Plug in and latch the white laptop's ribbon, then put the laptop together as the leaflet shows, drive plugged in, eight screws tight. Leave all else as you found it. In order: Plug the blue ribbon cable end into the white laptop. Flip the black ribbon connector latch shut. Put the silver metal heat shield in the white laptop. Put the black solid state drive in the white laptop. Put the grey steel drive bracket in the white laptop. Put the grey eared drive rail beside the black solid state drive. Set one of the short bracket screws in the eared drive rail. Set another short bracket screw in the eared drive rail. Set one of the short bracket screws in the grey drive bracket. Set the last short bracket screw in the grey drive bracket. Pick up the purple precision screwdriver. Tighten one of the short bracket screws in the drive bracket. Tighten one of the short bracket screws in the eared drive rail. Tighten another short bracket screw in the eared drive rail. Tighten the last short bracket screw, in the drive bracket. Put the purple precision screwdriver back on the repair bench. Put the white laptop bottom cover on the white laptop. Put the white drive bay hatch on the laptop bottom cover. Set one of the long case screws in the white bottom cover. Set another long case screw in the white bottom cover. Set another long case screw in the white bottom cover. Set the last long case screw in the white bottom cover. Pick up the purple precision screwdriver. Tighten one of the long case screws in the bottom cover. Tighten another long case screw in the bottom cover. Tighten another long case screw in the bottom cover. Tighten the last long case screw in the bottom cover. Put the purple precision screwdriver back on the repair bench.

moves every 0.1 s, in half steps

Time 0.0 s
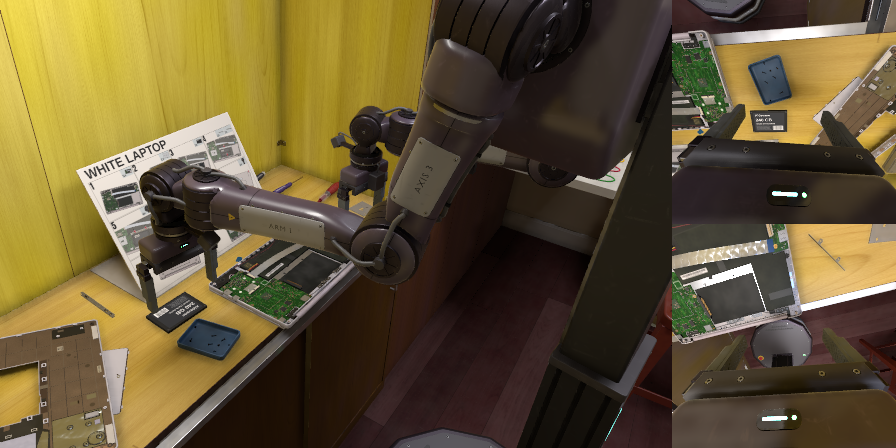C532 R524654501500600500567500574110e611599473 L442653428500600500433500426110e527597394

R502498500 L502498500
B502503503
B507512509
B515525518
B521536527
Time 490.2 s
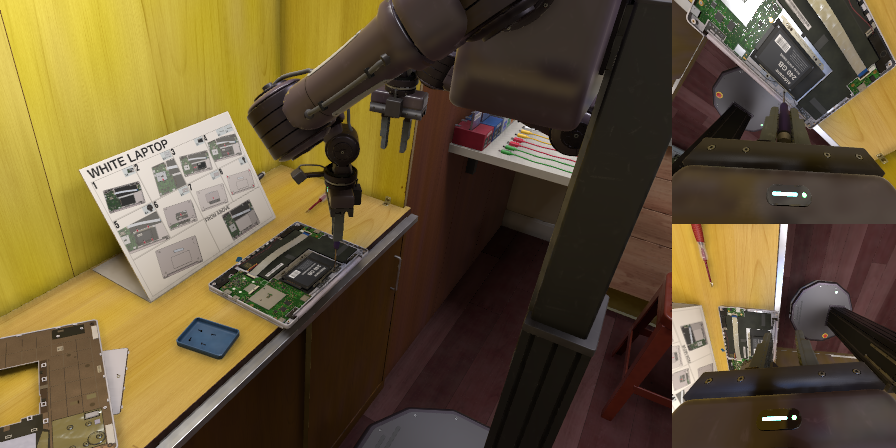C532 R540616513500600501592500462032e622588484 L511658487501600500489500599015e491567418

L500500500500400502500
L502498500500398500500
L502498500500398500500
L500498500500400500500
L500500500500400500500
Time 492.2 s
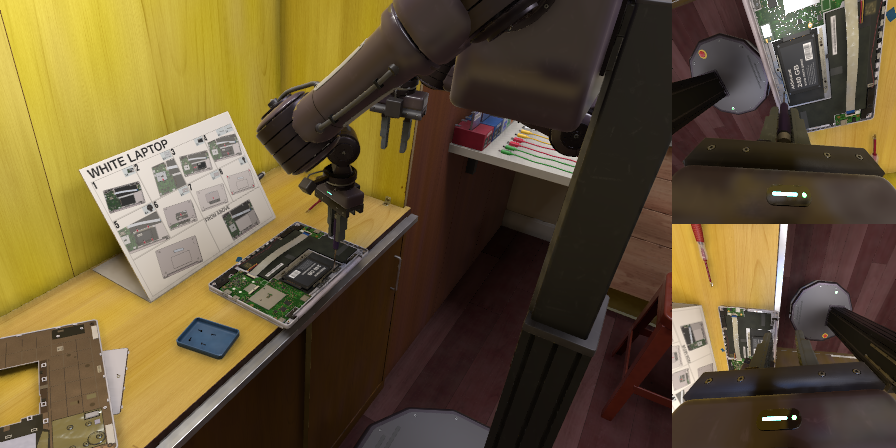C532 R540616513500600501592500462032e622588484 L511659487500600500448500585015e493569417

L502504498502604500500
L502504498502604500500
L502504498500604502500
L502504498500604502500
L502504498502604500500
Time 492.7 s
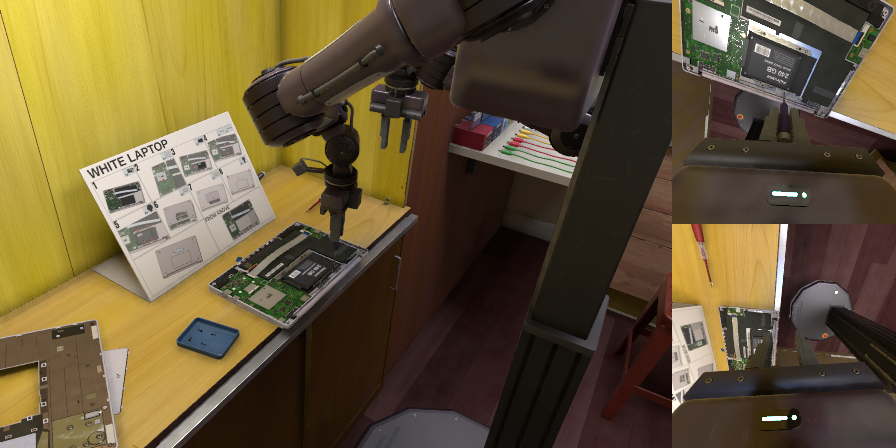C532 R540616513500600501592500462032e622588484 L511659487500600499539501592015e488561422

L501504496502604498500
L502504498502604500500
L502504498500604500500
L502504498500604500500e492462528
L500504498500604500500
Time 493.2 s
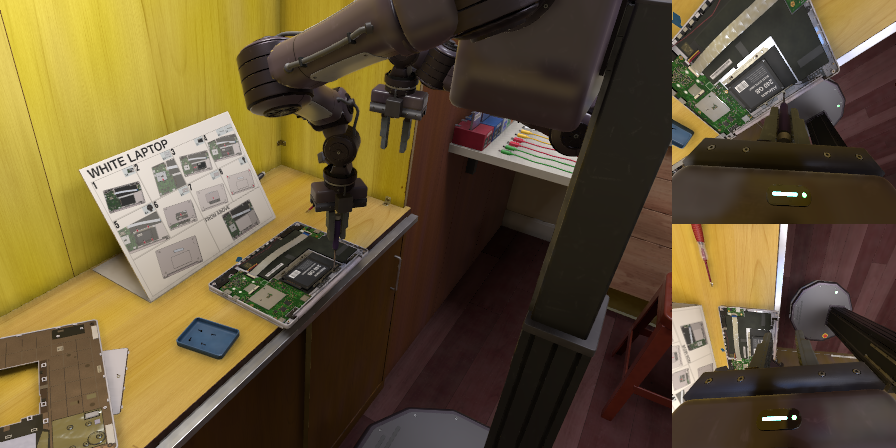C532 R540616512500600501592500462032e622588484 L511659486500600499595500530015e485552428

L500504498500606500500
L500504498500604498500
L500504498502604498500
L500504498502604500500
L502504498502604500500e502480518
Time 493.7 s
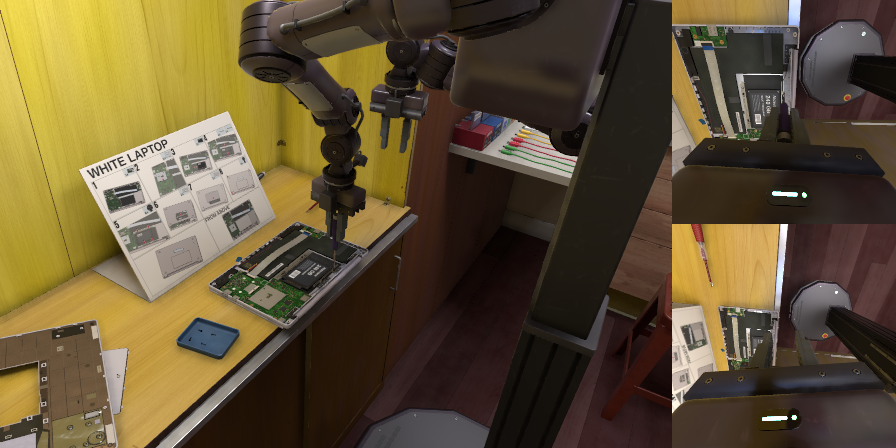C532 R540616513500600501592500462032e622588484 L510659487500600499579500439015e484543435

L502504498500598500500
L500500498500562500500
L500494498500516500500
L499494496500464500500
L501496494500422500500
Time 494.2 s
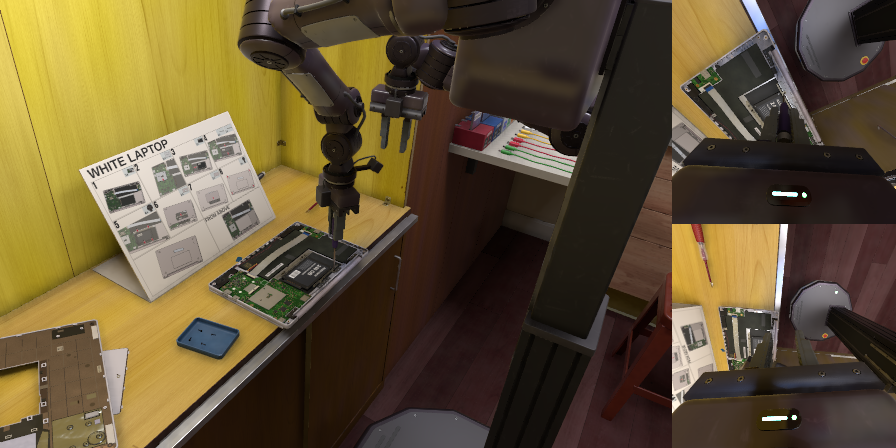C532 R540616513500600501592500462032e622588484 L510658487500600499547500412015e484541437

L501500494500402500500
L501500496502400500500
L501500496500400500500
L502500498500398500500
L502500498500398502500
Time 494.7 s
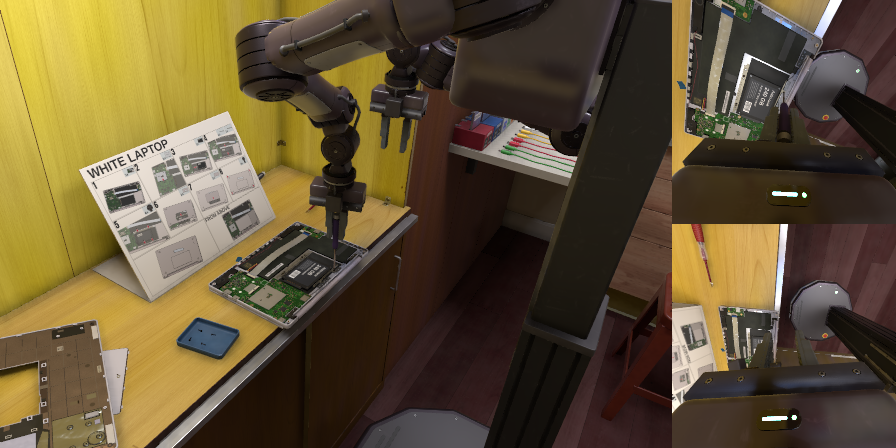C532 R540616513500600501592500462032e622588484 L510658486501600499597499477015e484550429

L503500497500400502500
L504498499500400500500
L503498497500400500500
L502500498500400500500
L502500500500398500500
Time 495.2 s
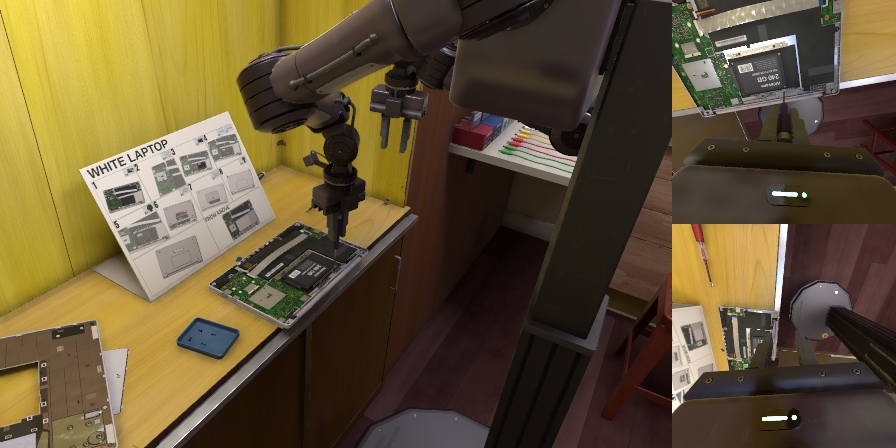C532 R540616513500600501592500462032e622588484 L511658486500600500568500573015e486559423

L502500500500398500500
L502500500500400502500e514524487
L502500500500400502500
L502498500500400500500
L502498500500400500500
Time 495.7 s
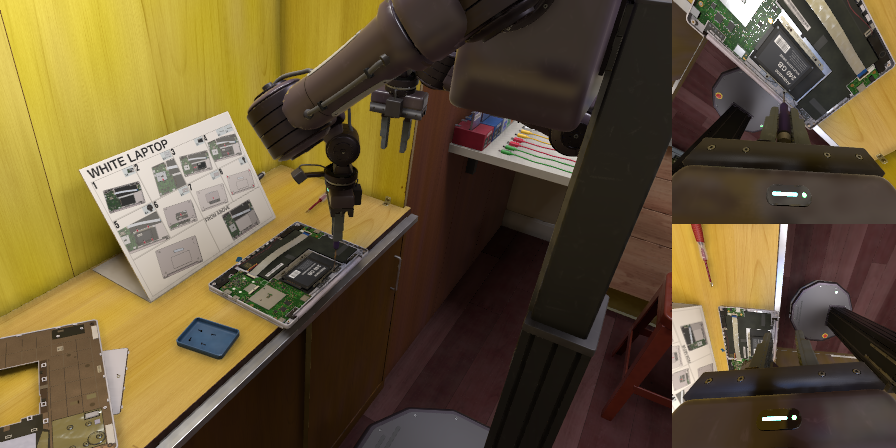C532 R540616513500600501592500462032e622588484 L511658487500600500489500599015e491567418

L502500500500398500500
L502500500500398500500
L500500500500400500500
L500498500500400500500
L500498498500398502500
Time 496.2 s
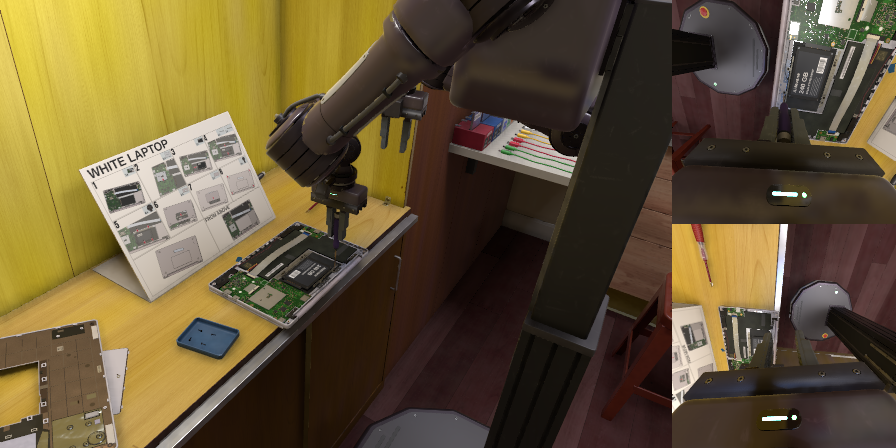C532 R540616513500600501592500462032e622588484 L511658487500600500408500540015e498574415

L500500498500398502500
L500500498500406500500
L500502498500442500500
L502506500
L502504500
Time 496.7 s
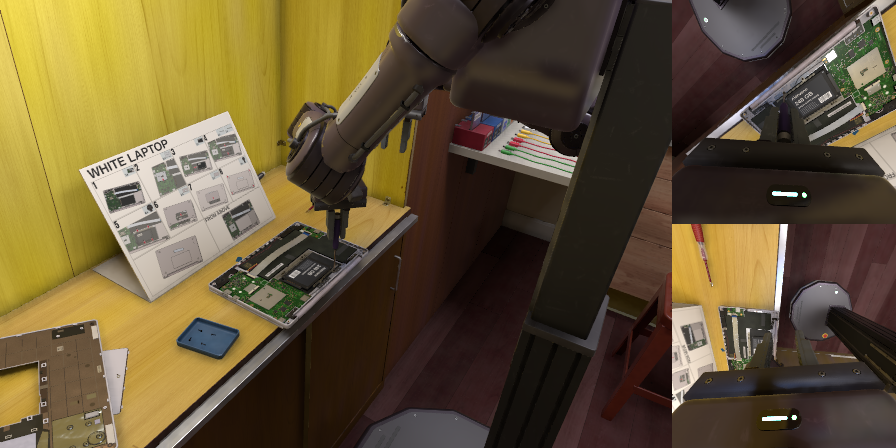C532 R540616513500600501592500462032e622588484 L510659487500600499403500476015e504578413

L502504500502500500500
hold
hold
L502504498502544500500
L502504498502586500500
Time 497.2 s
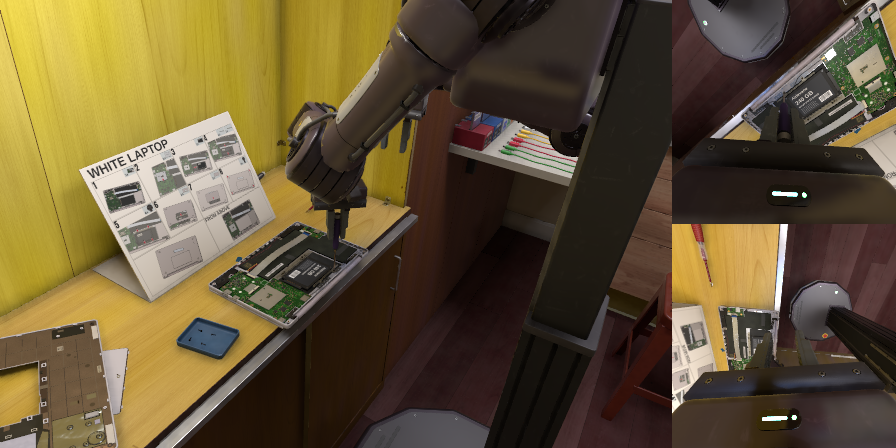C532 R540616512500600501592500462032e622588484 L510659487500600500401500488015e502578413

L503504497502602500500
L504504499500604500500
L503504497500604500500
L503504497502604500500e470468513
L502504498502604500500
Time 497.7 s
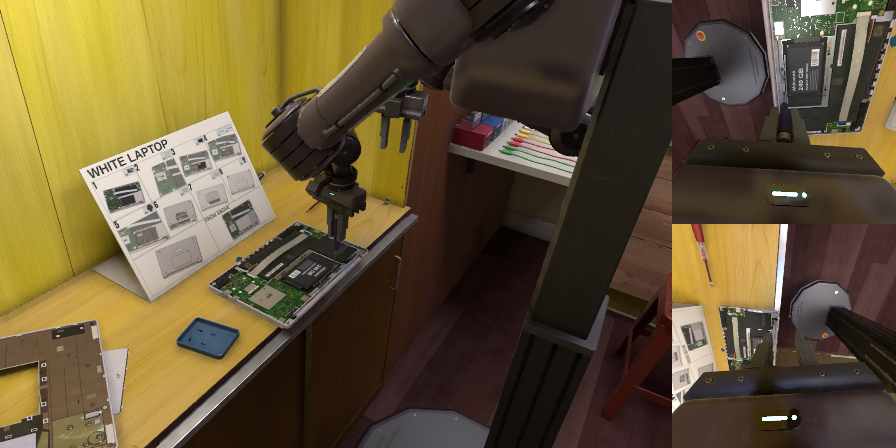C532 R540616513500600501592500462032e622588484 L511659487500600500432500574015e494570417

L502504498500604500500
L502504498500604500500
L501504496502604500500
L501504496502604500500
L501504496500604500500
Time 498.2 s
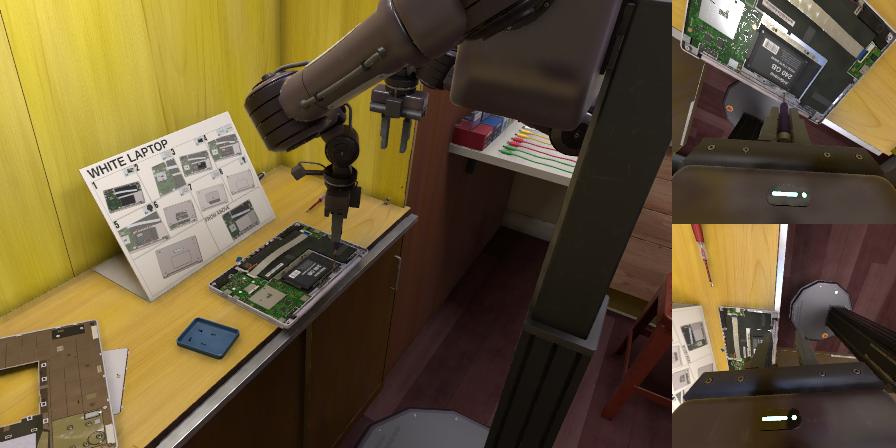C532 R540616513500600501592500462032e622588484 L511659487500600500521500598015e489563421

L502504498500604500500
L502504498500604500500
L500504498500604500500
L500504498500606500500
L499504496502604500500
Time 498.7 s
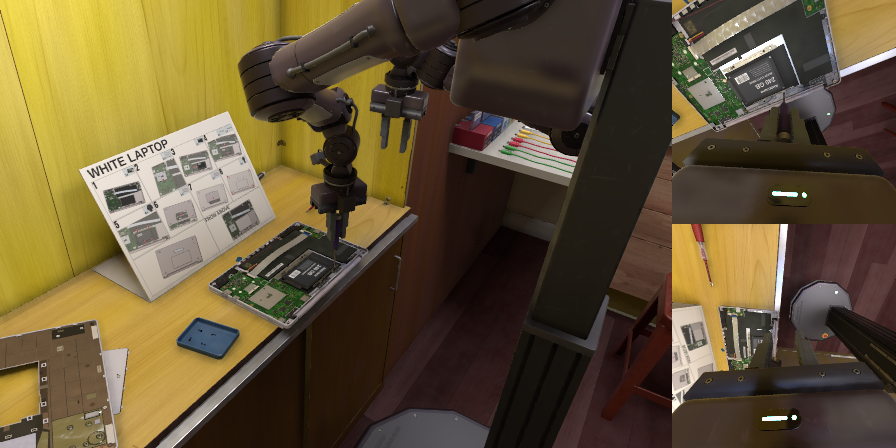C532 R540616513500600501592500462032e622588484 L511659487500600499588500548015e485554427

L499504496502604500500
L500504498500604500500
L500504498500604500500
L500504498500604500500
L500504498500604500500
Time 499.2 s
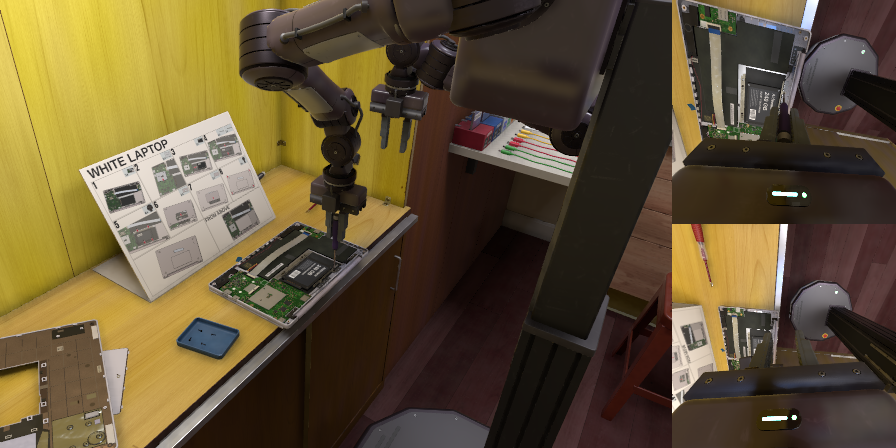C532 R540616513500600501592500462032e622588484 L510659487500600499585500447015e484545433

L500504498500604500500e503476522
L500504498502598500500
L500500498502562500500
L500494498500516500500
L502494498500462500500
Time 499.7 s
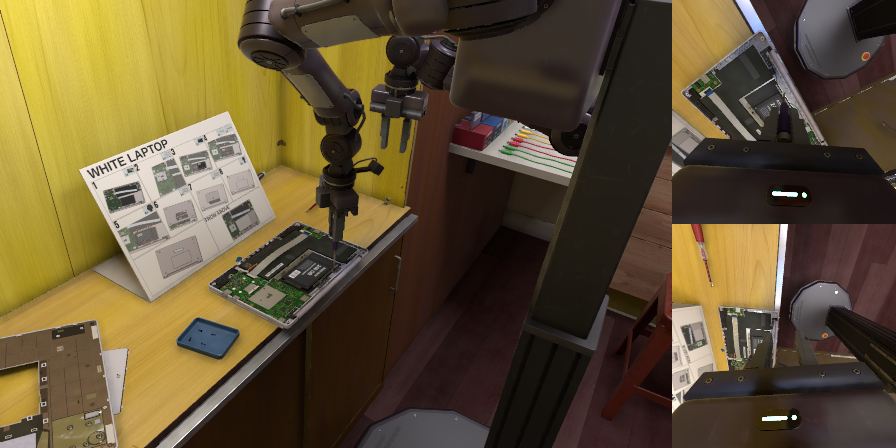C532 R540616513500600501592500462032e622588484 L510659487500600500537500407015e484540437

L501496496500420500500
L501500494500404500500
L501500496500400500500
L501500496500400500500
L502500498500400502500
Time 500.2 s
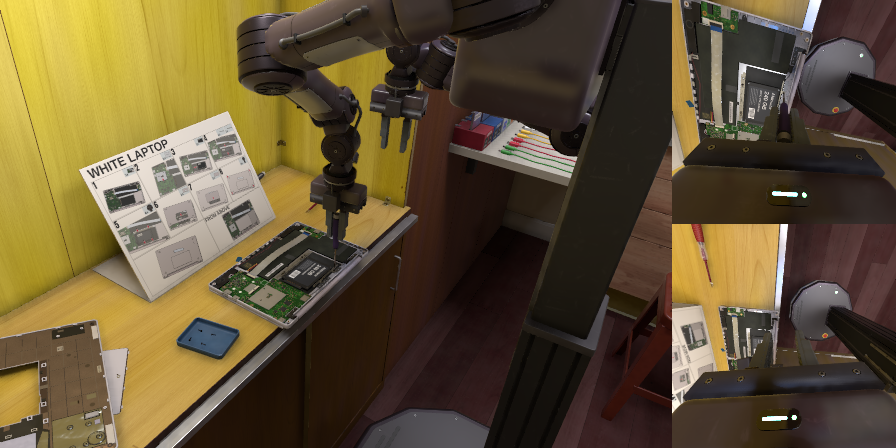C532 R540616513500600501592500462032e622588484 L510658486501600500595499467015e484548430

L502500498500398502500
L503498497500398500500
L503498497500400500500
L502500498500400500500
L502500498500400500500
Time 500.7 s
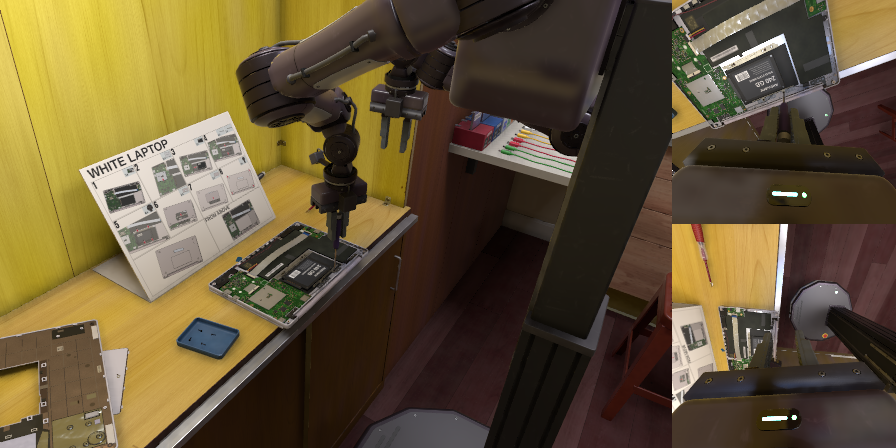C532 R540616513500600501592500462032e622588484 L511658486500600500581500559015e486557424

L502500500500400500500e511524485
L502500500500398502500
L502500500500398502500
L502500500500400500500
L502498500500400500500
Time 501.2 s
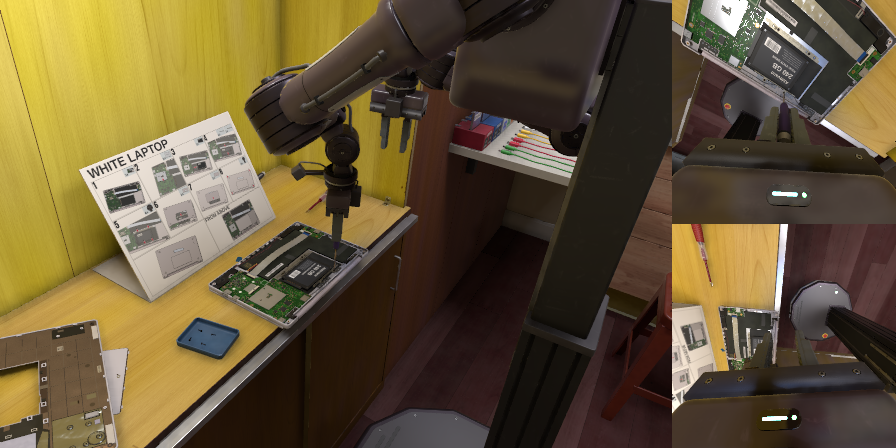C532 R540616513500600501592500462032e622588484 L511658487500600500499500600015e490565419

L502498500500398500500
L500500500500400500500
L500500500500400500500
L502498500500400502500
L502498500500400502500
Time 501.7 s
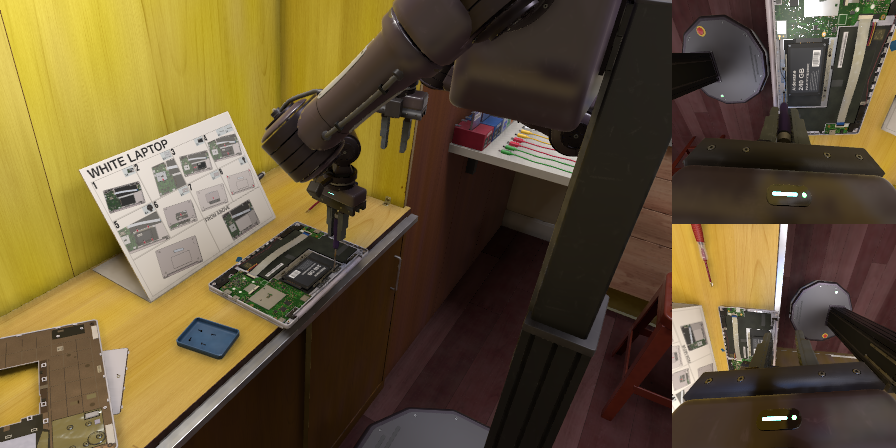C532 R540616513500600501592500462032e622588484 L511658487500600500417500556015e496573415

L500500500500400500500
L500500498500398500500
L500500498500406500500
L500502498500442500500
L502504500
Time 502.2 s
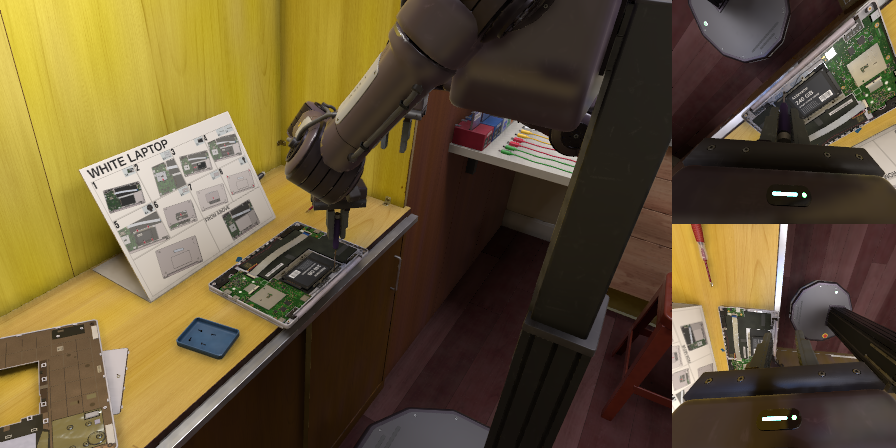C532 R540616513500600501592500462032e622588484 L511659487500600500402500480015e503578413

L502504500
L502504498502500502500
hold
hold
L500504500500544500500
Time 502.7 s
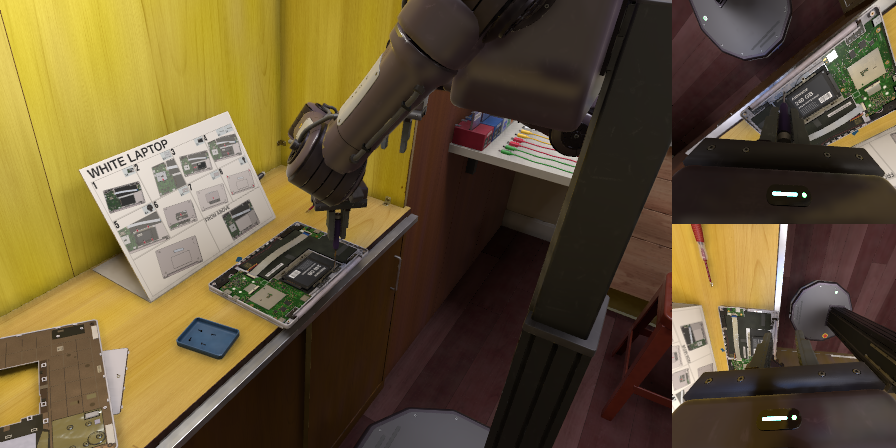C532 R540616513500600501592500462032e622588484 L511659487499600500403500476015e504579412

L502504500500586500500
L502504498500602500500
L502504498502604500500
L502504498502604500500
L502504498502604500500e470468514
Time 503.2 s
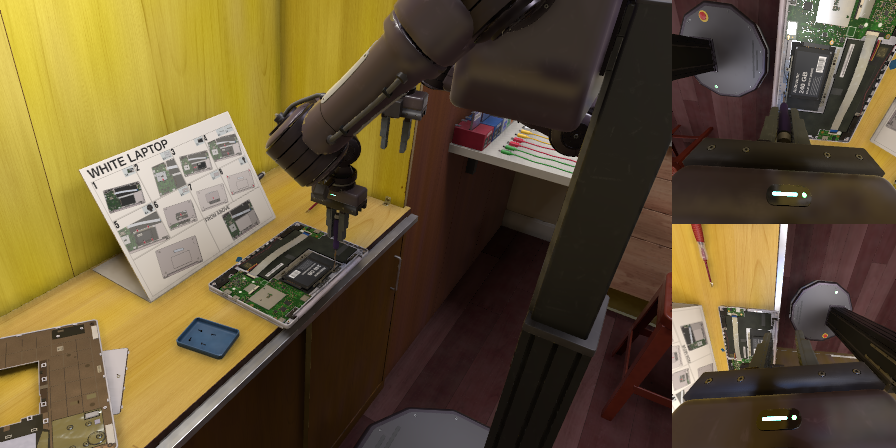C532 R540616513500600501592500462032e622588484 L511659487500600500414500551015e496572416

L502504498502604500500
L502504498500604500500
L502504498500604502500
L502504498502604500500
L501504496502604500500
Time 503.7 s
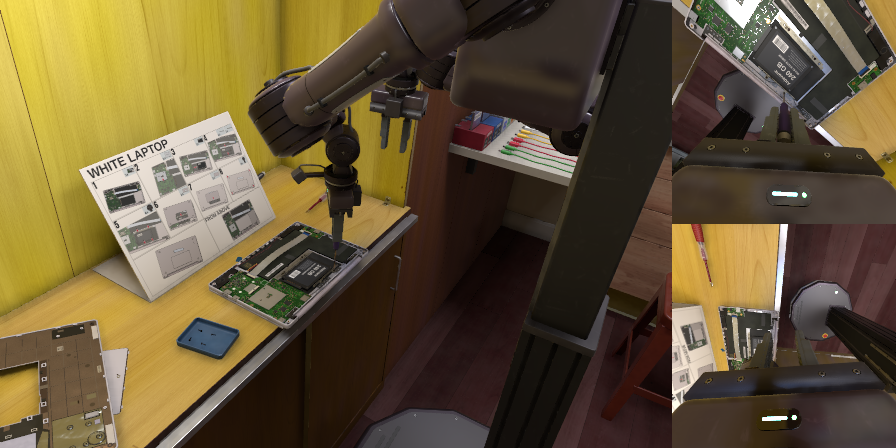C532 R540616513500600501592500462032e622588484 L511659487500600499502501600015e490564420

L501504496502604500500
L500504498502604500500
L500504498500604500500
L502504498500604500500
L500504498502604500500
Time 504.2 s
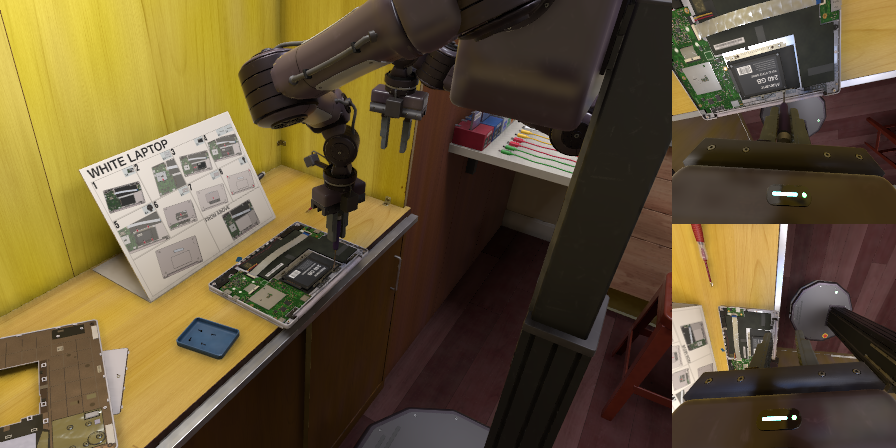C532 R540616512500600501592500462032e622588484 L511659486500600499577500563015e486556426

L500504498502604500500
L500504498502604500500
L500504498502604500500
L500504500500604500500e498464531
L502504500500604500500
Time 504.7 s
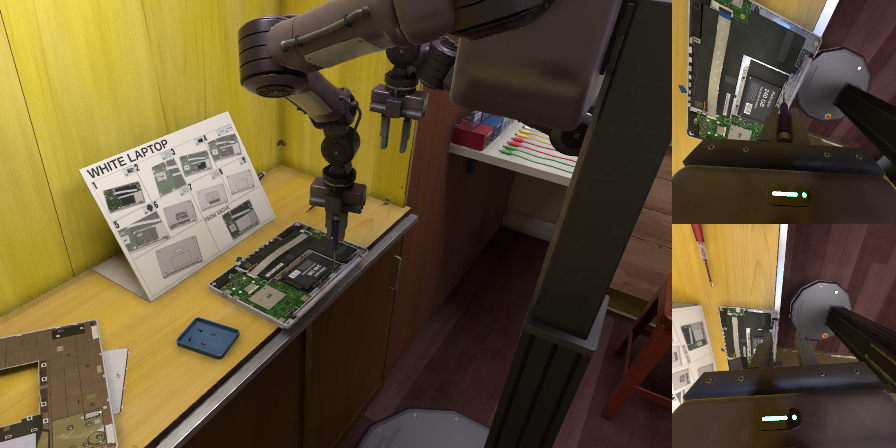C532 R540616512500600501592500462032e622588484 L510659487500600499593500464015e484547432

L502504500502604500500
L502504498502604500500e501478516
L500504498502598500500
L500500498502562498500
L500494498500516500500
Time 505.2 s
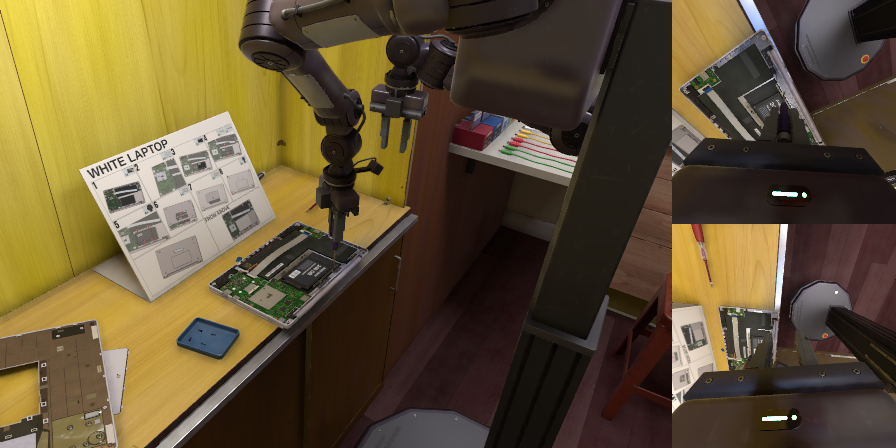C532 R540616513500600501592500462032e622587484 L510659487500600500537500407015e484540437

L502494498500464500500
L501496496500422500500
L501500494500404500500
L501500496500400500500
L501500496500398500500
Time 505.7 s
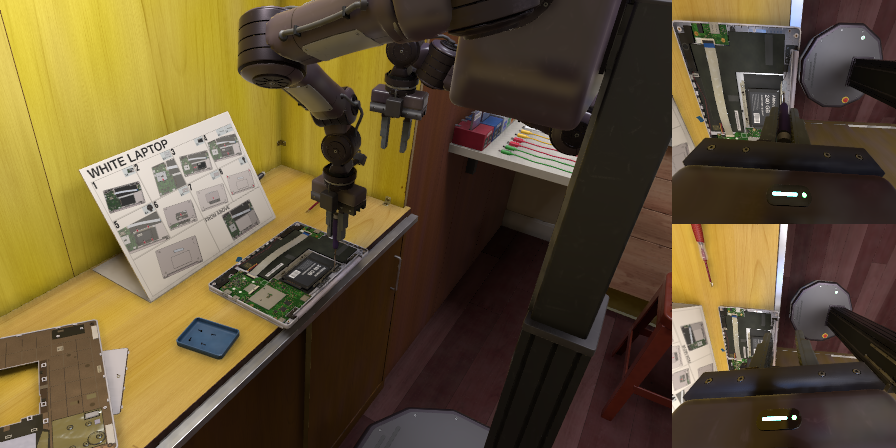C532 R540616513500600501592500462032e622587484 L510658487500600500581500442015e484546432

L502500498500398500500
L502500498500400502500
L502498498500400502500
L502498498500400500500
L503500497500400500500
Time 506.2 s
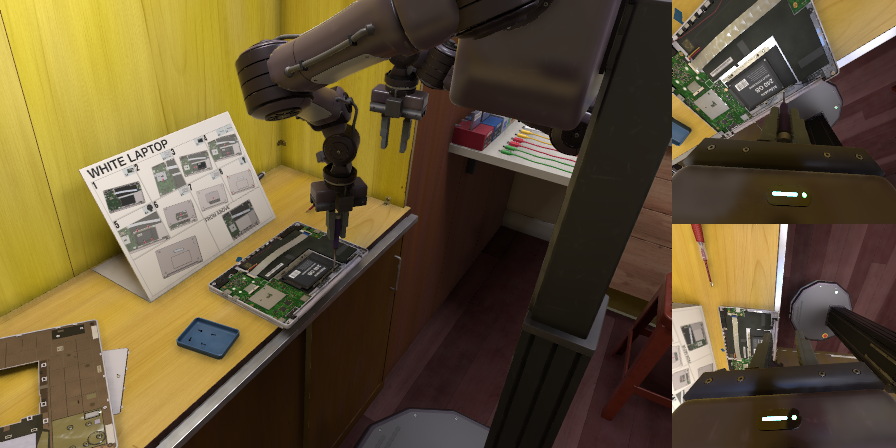C532 R540616513500600501592500462032e622587484 L511658487500600500591500542015e485555425

L502500498500398500500e511526485
L502500500500398500500
L502500500500400500500
L502500500500400502500
L502498500500400502500
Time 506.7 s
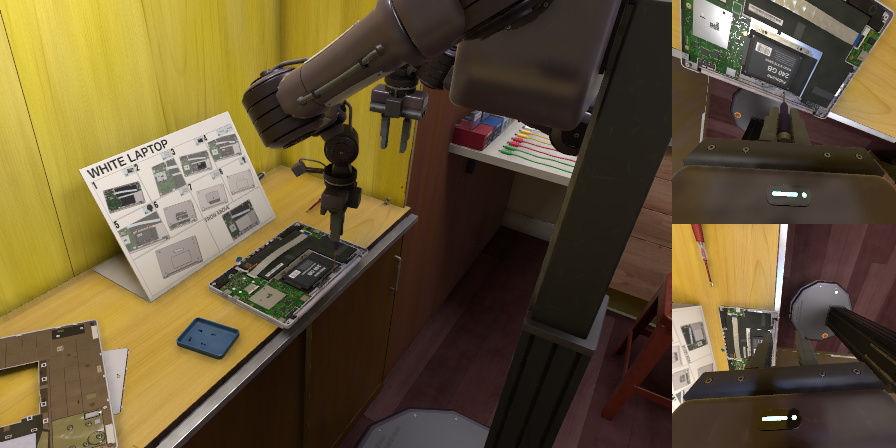C532 R540616513500600501592500462032e622587484 L511658487500600500518500598015e489563420

L502498500500398500500
L502500500500398500500
L502500500500400500500
L502500500500400500500
L500500500500398500500
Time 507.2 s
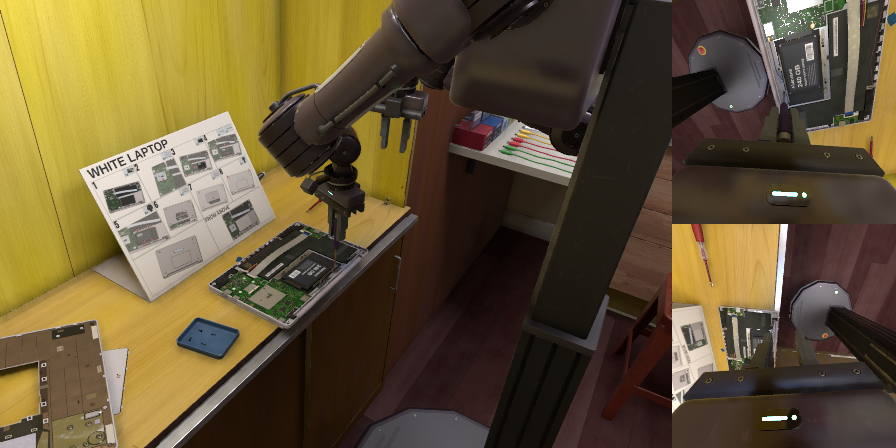C532 R540616513500600501592500462032e622587484 L511659487500600500430500571015e495571416

L500498500500398502500
L500498498500400502500
L500500498500400500500
L500500498500406500500e523518493
L500502500500442500500
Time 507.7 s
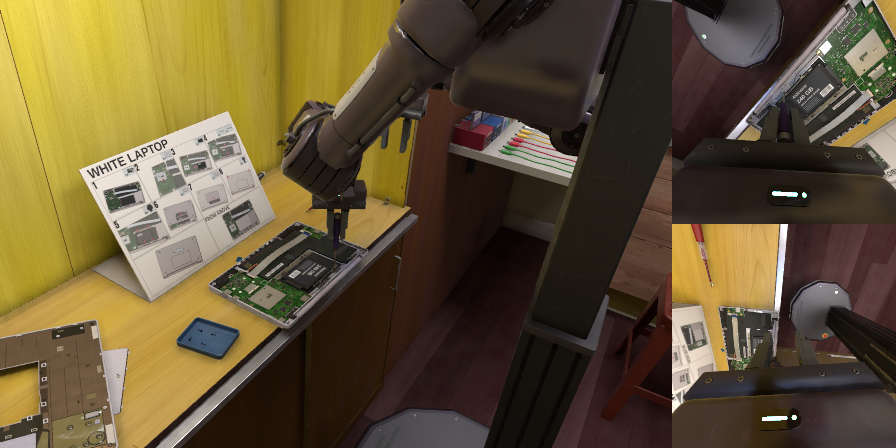C532 R540616513500600501592500462032e622588484 L511659487500600500401500485015e503578413

L502504500502480500500
L502504500
hold
hold
L502504500500544500500
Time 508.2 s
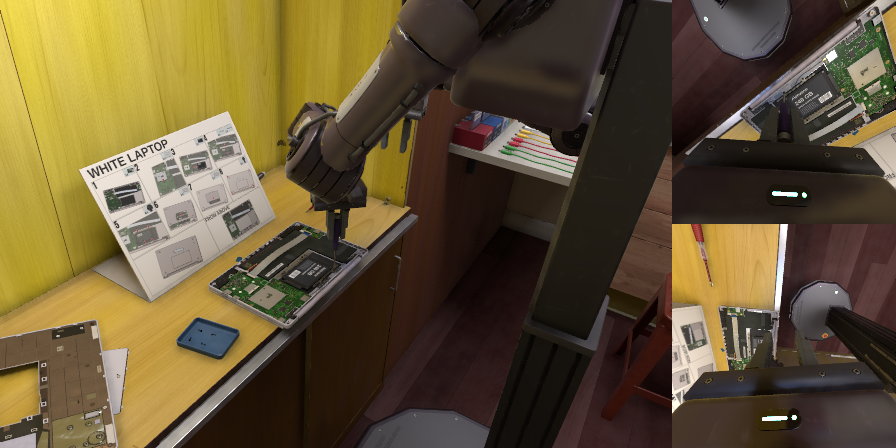C532 R540616512500600501592500462032e622588484 L510659487500600500403500476015e503578413

L504504499500586500500
L503504497502602500500
L503504497502604500500
L503504497502604500500
L502504498502604500500
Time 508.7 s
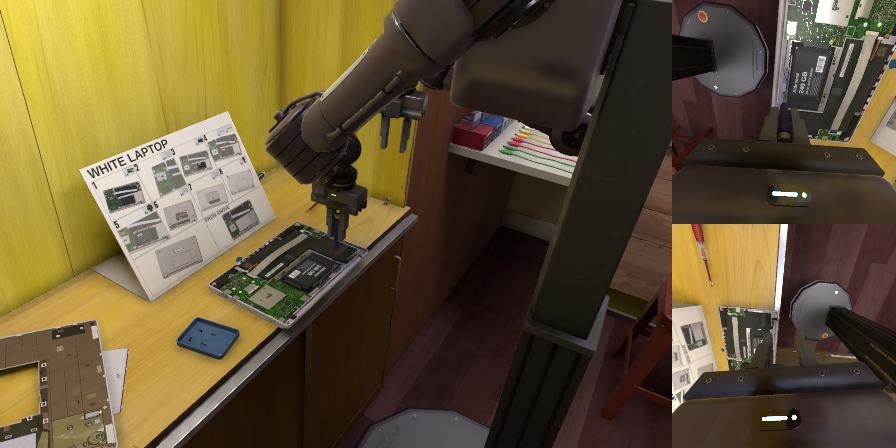C532 R540616512500600501592500462032e622588484 L511659487500600500420500560015e496572416

L502504498502604500500
L502504498500604500500
L502504498500604500500
L502504498502604500500
L501504496502604500500
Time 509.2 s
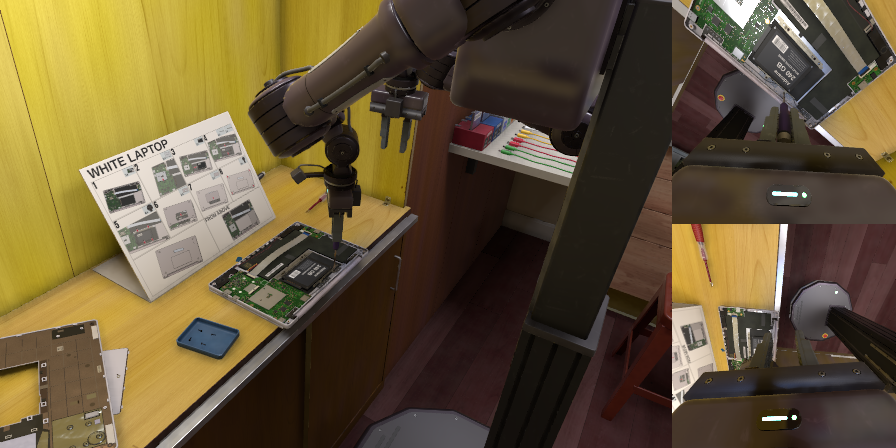C532 R540616513500600501592500462032e622588484 L511659487500600499502500600015e490564420

L501504496502604500500
L502504498502604500500
L502504498500604500500
L500504498500604500500
L500504498502604500500e487464525
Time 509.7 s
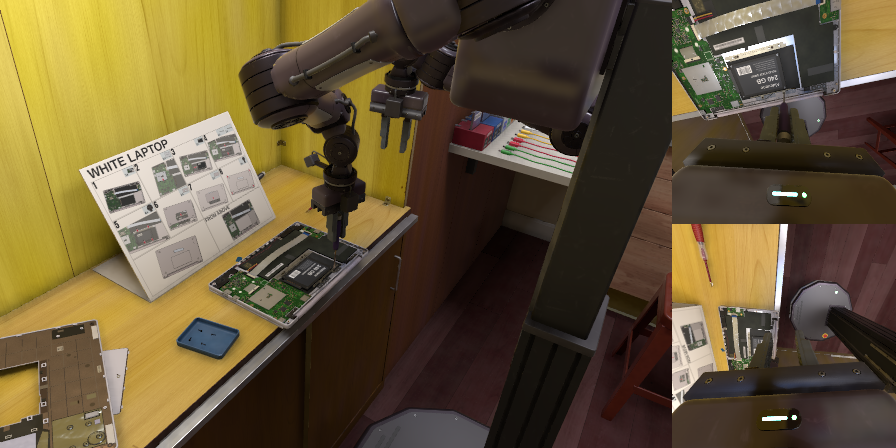C532 R540616513500600501592500462032e622588484 L511659487500600499583500555015e486556425

L500504498502604500500
L500504498502604500500
L500504498502604500500
L500504498502604500500
L500504500500604500500
